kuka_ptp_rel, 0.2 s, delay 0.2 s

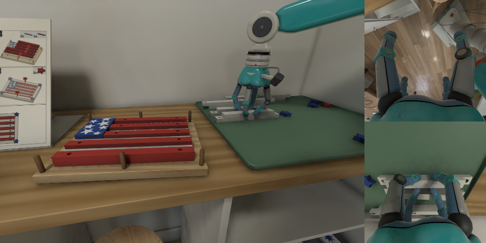R joints 42 92 -53 104 91 -75 7, 393 -498 33, 1 -1 -100, 95 30 1, 30, tips 0 -21 123, 21 0 124, 0 23 124, -23 0 123. L joints 73 69 -42 130 -73 106 -11, 332 249 203, 0 0 -100, 0 -100 0, 126, tips 0 73 123, 73 0 123, 0 -73 123, -73 0 123. Torso joints 436. Base. Head -38 24. Camera 149 -57 202, 72 -56 -41, -62 -79 0

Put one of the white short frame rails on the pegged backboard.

R: PTP_REL {A1 -0.01, A2 -0.04, A3 -0.01, A4 0.09, A5 -0.06, A6 0.02, A7 0.12}
R: GRIP(10.0)
R: SET_thumb({thumb_x 0.0, thumb_y 0.7, thumb_z 0.3})
R: SET_index({index_x -0.4, index_y 0.0, index_z 0.3})
R: SET_middle({middle_x 0.0, middle_y -0.3, middle_z 0.3})
R: SET_ring({ring_x 0.4, ring_y 0.0, ring_z 0.6})
